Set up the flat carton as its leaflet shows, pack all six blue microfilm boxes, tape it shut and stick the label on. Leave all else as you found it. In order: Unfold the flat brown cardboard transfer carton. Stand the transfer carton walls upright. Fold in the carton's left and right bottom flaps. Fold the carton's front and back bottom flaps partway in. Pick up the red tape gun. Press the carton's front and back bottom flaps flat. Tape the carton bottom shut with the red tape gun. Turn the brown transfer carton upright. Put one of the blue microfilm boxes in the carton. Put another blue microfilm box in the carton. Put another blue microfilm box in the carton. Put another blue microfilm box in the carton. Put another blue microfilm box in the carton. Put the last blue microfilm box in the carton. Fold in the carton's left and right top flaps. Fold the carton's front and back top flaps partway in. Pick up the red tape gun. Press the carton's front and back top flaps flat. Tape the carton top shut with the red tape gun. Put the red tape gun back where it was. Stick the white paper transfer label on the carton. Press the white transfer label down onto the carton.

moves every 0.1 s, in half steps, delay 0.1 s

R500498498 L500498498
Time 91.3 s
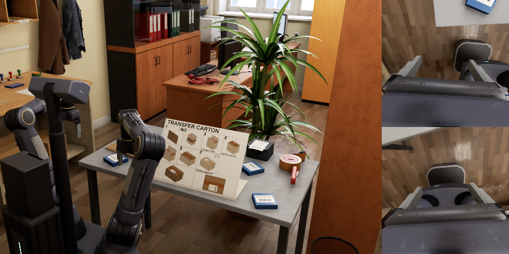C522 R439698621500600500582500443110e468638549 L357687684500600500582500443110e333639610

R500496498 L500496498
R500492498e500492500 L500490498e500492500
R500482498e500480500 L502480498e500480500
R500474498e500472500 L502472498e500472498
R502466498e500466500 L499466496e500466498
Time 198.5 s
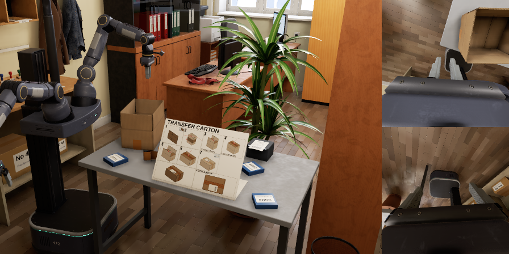C522 R299712606500594535400500500110e310624656 L437653829500600500477500403020e371577867

R498498500 B489484515
B485478520
B482472526
B479466532
B476462537
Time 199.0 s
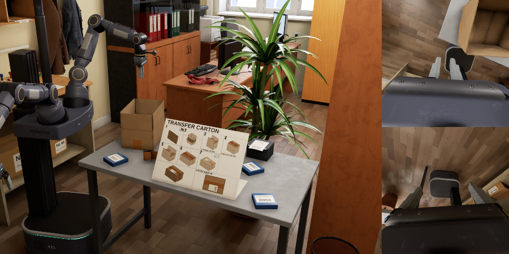C522 R303712598498594534400500494110e310624648 L426653829500600500483500401020e357577862

B472457541
B470453544
B467448549
B466445552
B465442554
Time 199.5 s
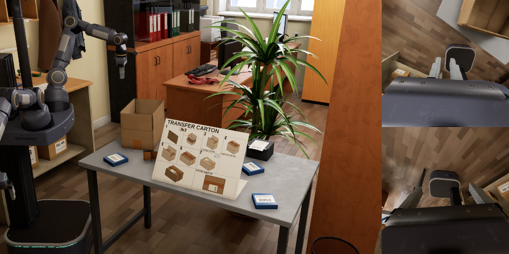C522 R314712577492594534403500478110e313624628 L398653825500600500499500400020e325577847

B464441555
B464441555
B464441555
B463440556
L498500500 B464442555
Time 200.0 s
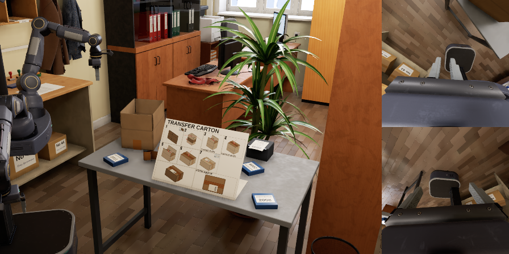C522 R334712553485594531409500458110e322624602 L364653813500600500520500402020e287577819

B465444553
B467446551
B469450547
B471455543
B474459538
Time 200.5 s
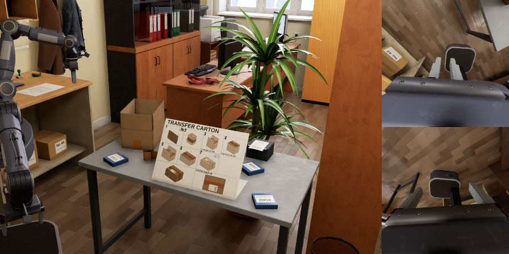C522 R359712533479594528421500439110e335624581 L332653793500600500541500409020e258577786

B477463535
B480470529
B483475524
B488481518
B492487512
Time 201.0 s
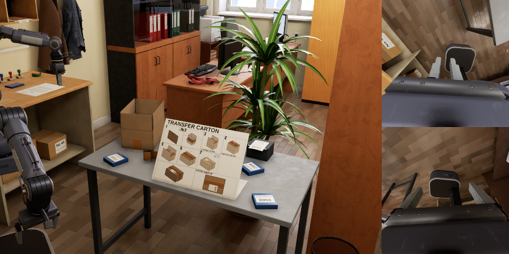C522 R373712524476594525428500430110e345624569 L316653780500600500551500414020e243577762

B496494506
B499497503
B502494505
B505487511
B507479516
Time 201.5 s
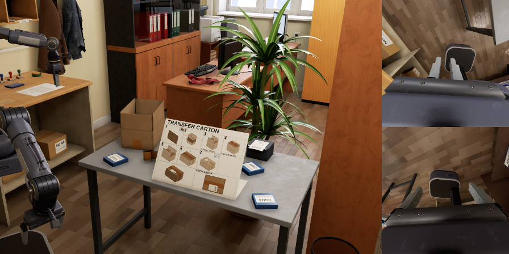C522 R378711524475594524430500428110e349624566 L314653779500600500554500416020e241577757

B509472521
B511466526
B513462531
B516457535
B518450540
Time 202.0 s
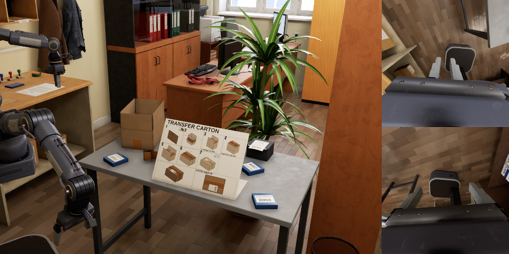C522 R406712525473594522437500422110e370624564 L318653772500600500561500421020e246577745

B519446543
B521442546
B522441547
B523437551
B524435552
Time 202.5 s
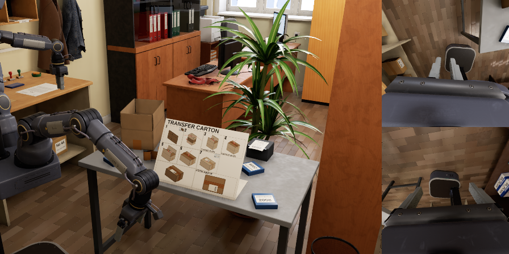C522 R450712532470594517450500413110e411624566 L324653763500600500573500431020e259577723

B525433554
B525433554
B524434553
B525433553
B524436551
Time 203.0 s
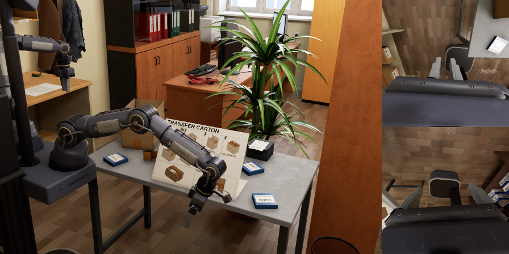C522 R510712555467594510471500404110e460624577 L336653751500600500586500450020e279577700

B523439549
B521442547
B520445544
B518448541
B517451539
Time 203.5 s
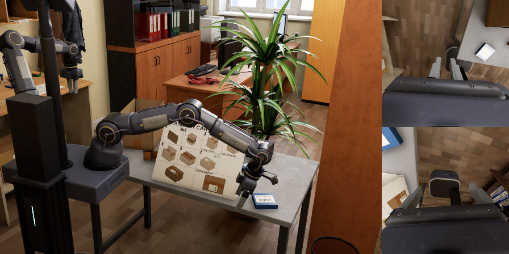C522 R554712583466594504489500401110e502624596 L347653744500600500594500466020e301577684

B515459533
B513464529
B510470524
B508475520
B506482515
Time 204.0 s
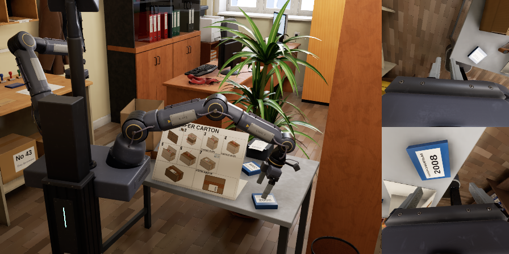C522 R578712603465594500500500400110e527624613 L355653742500600500597500476020e317577675

B504488509
hold
hold
hold
hold
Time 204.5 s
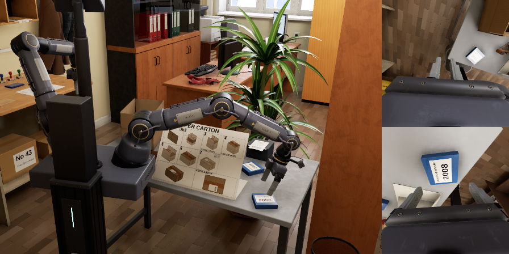C522 R584712609465594499503500400110e533624618 L357653741500600500598500479020e321577673

hold
hold
hold
hold
R495486503 L511518487503506497540
R492478508500498500500 L527538475505512497540
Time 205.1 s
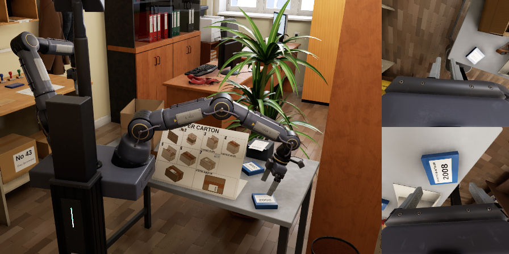C522 R584712609465594499502500400110e533624618 L357653741500600500598500479020e321577673

R493492506 L543556466509516496540
R495514503 L554568459511520493540
R496516501 L561574453513524493540
L561572453513524493540
L563574451512524491540
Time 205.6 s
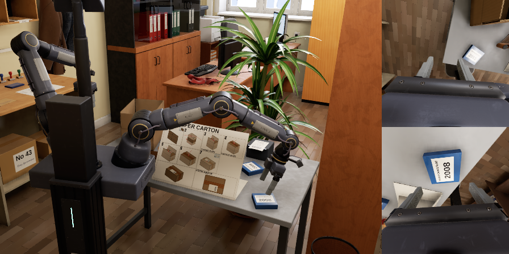C522 R583712610465594499503500400110e533623619 L370669731505600508593499463061e322576672

L561570451512522491540
L561568451511522493527
L563568451511522493500
L565570450513522493500e543520564
L564566449513522493500
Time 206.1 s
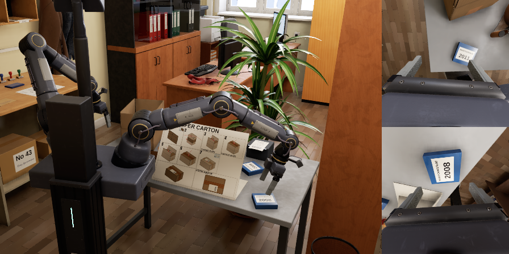C522 R583712610465594499503500400110e533623619 L388689718514597517583498444110e328579683

L562564449511522493500
L560562449511522493500
L543558464509516494500e561548570
L526552478505508495500
L512530489
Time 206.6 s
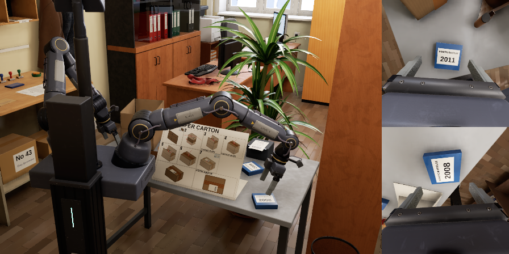C522 R583712610465594499503500400110e533623619 L404707705523595523570501428110e347588702

L503508497502502498500
hold
hold
hold
hold
L498498500
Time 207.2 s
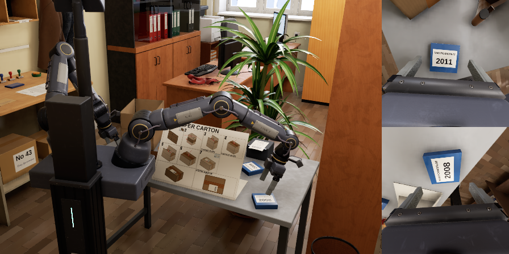C522 R583712610465594499503500400110e533623619 L406711704525594523568500427110e349593707

hold
L498498500
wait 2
R498524498 L498524498
R498552498 L498552498
R498570500 L498570500500502500500
R498572498 L498574498
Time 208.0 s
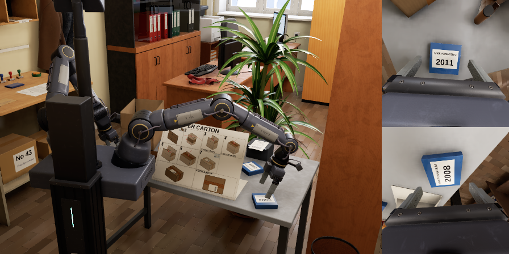C522 R583718610465594499503500400110e534626619 L406717704525594523568500427110e350599712

R498562498 L498562498
R500538498 L498540498
R500520498 L498522498
hold
hold
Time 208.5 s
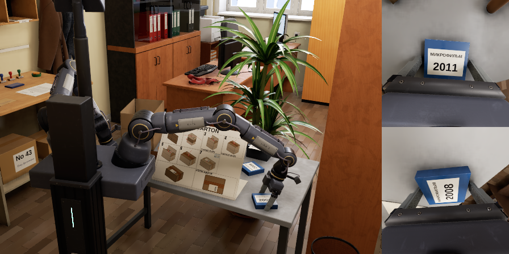C522 R583732610465594499503500400110e536636618 L406731704525594523568500426110e351617723

R498502498500500500480 L500498498500500500480
hold
hold
hold
hold
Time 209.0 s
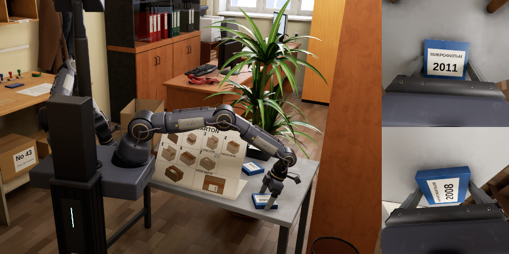C522 R583732611465594499503500400102e536637618 L406731704525594523568500426094e351617723

L498500498
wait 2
R495498497 L498496498
R495476497 L498476498e503466485
R496450499 L498448498e501434469
R496418501500498500500 L498422502500498500500e496402446
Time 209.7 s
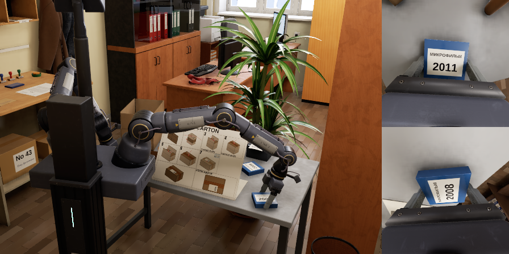C522 R583729610465594499503500400093e536635618 L406728704525594523568500426093e351614721

R493400504500496500500 L500406508
R484398512500494500500 L504402518500494500500
R476400520500490500500 L511402528500488500500
R469400527500486500500 L515402538500486500500
R467406528500484500500 L514410542500486500500
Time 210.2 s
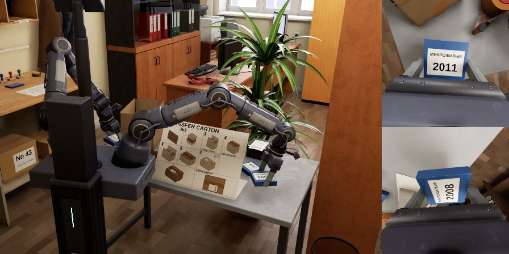C522 R579703614466594496510500400093e530615621 L408702710523594525572500431093e348586700

R466404530500484500500 L514408544500484500500
R465406528500486502500 L514410542500484500500
R466406530500486502500 L516408542500484500500
R465408528500484500500 L516412544500484500500e482494486
R464404531500484500500 L518416553500484498500
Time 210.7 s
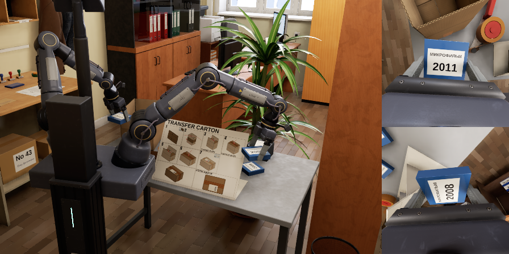C522 R570677622467594491524500403093e518595625 L413677722519594528582501443093e340578687

R464406531500486502500 L521430565500482498500
R462406533500484502500 L528444578500482500500
R460414534500484500500 L531464583500482500500
R451424544500484500500 L533480591502482500500
R440438553500484502500 L531492593502484500500
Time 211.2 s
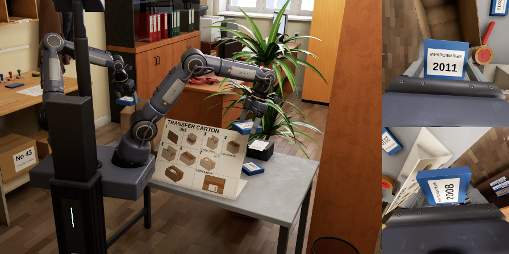C522 R560652632469594486539499408093e504582626 L421661743515594530590500457093e344580692

R434458560500482502500 L533502593502484500500
R428474563500482500500 L535512592502484500500e556550555
R425488566502484500500 L533520591502484500500e557556555
R423494569502486500500 L533528591502484500500
R425500568500486502500 L532534587502484500500
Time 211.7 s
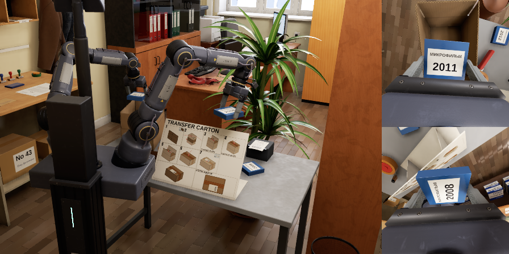C522 R543644648471594482552500415093e491574624 L430664766510594532595500470093e359592707

R425504568500486502500 L531538583502486500500
R427510568500484500500 L524532568502488500500
R425516568502484500500 L517524549502490500500
R426520564502486502500 L508512527
R426526564500486502500
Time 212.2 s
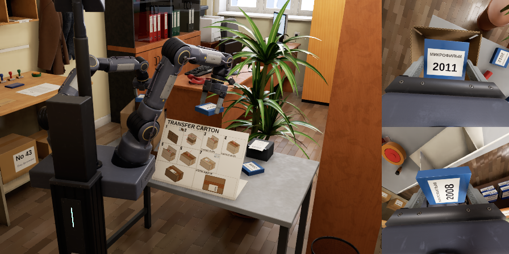C522 R521648669474594478565500424093e487572624 L438673787505594533599501483093e376609715

R429530565500484500500
R430532563500484500500
R442526552502488502500
R457518538502492502500e519512522
R477508517
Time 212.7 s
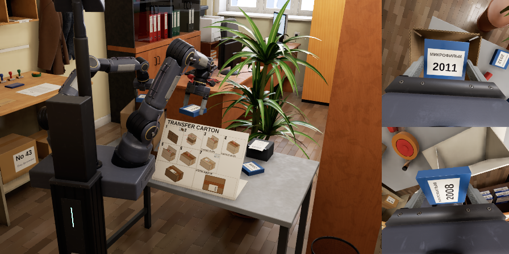C522 R505655685477594474574500433093e491574631 L438673788505594533599501483093e377610716

hold
R498498498
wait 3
R498496498
L497498497
hold
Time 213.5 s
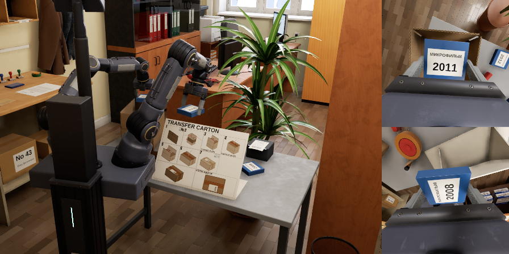C522 R502657687477594474575501434093e493575632 L438673788505594533599500483093e377610716

hold
L498516498
L498538498
L496564499
L496582499
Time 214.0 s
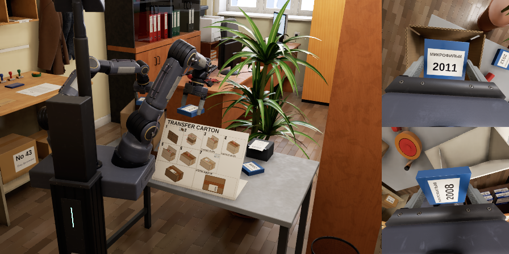C522 R502657687477594474575501434093e493575632 L438678788505594533599501483093e377611716

L496594499e498540519
L498594498e502546520
L498592498e507546515
L498592498e511548512
L498594498e513552511
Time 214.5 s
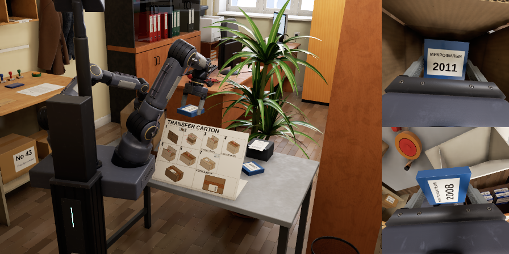C522 R502657687477594474575501434093e493575632 L438705788505594533599500483093e377621721

L498592498e512554509
L498578498e512550508
L498558498e507540505
L497540497
L498522498502500500511
